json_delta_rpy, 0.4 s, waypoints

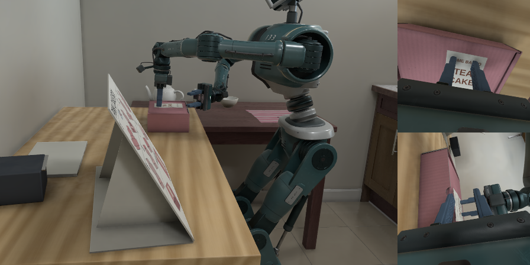R 387 -92 98, 68 73 0, -4 3 100, 38. L 513 -89 86, 6 -1 -100, -5 -100 1, 30. Base. Camera 531 1420 405, -12 -95 -28, -99 11 3

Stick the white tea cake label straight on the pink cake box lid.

{"right": {"position": {"x": -3.2, "y": -2.1, "z": 0.6}, "rotation": {"roll": -2.2, "pitch": 5.1, "yaw": 0.3}, "grip": 0.40}, "left": {"position": {"x": 2.4, "y": 0.8, "z": -5.0}, "rotation": {"roll": 0.0, "pitch": 0.2, "yaw": 0.0}}}
